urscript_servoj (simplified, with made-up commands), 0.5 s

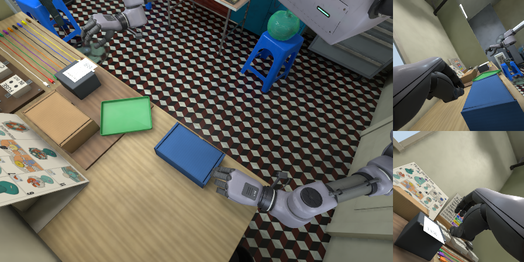R joints 5 44 73 157 -27 -122, 597 -457 960, 84 10 -54, 51 23 83, 34, tips 15 23 124, 23 71 125, 5 71 125, -11 40 66, -27 38 59. L joints -16 39 111 115 -41 -72, 417 219 937, 36 -62 -69, -51 49 -70, 0, tips 15 -41 123, 21 -52 125, 5 -49 124, -11 -41 60, -27 -38 55. Torso joints 520. Base. Camera 568 300 1506, -26 -37 -89, -88 48 6
right: servoj([0.0900, 0.7608, 1.2798, 2.7434, -0.4638, -2.1362])
right: rq_move(166)
right: set_thumb([0.015, 0.023, 0.124])
right: set_index([0.023, 0.071, 0.125])
right: set_middle([0.005, 0.071, 0.125])
right: set_ring([-0.011, 0.040, 0.066])
right: set_little([-0.027, 0.038, 0.059])
left: servoj([-0.2754, 0.6860, 1.9374, 2.0096, -0.7145, -1.2517])
left: rq_move(255)
left: set_thumb([0.015, -0.041, 0.123])
left: set_index([0.021, -0.052, 0.125])
left: set_middle([0.005, -0.049, 0.124])
left: set_ring([-0.011, -0.041, 0.060])
left: set_little([-0.027, -0.038, 0.055])
set_torso([0.520])
set_base([0.000, 0.000, 0.0000])

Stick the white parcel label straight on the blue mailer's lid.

right: servoj([0.2032, 0.6529, 0.9951, 2.7174, -0.6468, -2.2573])
right: rq_move(188)
right: set_thumb([0.016, 0.033, 0.122])
right: set_index([0.022, 0.065, 0.124])
right: set_middle([0.005, 0.064, 0.124])
right: set_little([-0.027, 0.037, 0.059])
left: servoj([-0.2747, 0.6848, 1.9373, 2.0079, -0.7151, -1.2507])
left: set_thumb([0.015, -0.044, 0.123])
left: set_index([0.021, -0.050, 0.124])
left: set_ring([-0.012, -0.041, 0.060])
left: set_little([-0.027, -0.039, 0.054])
set_base([0.000, 0.000, 0.0001])
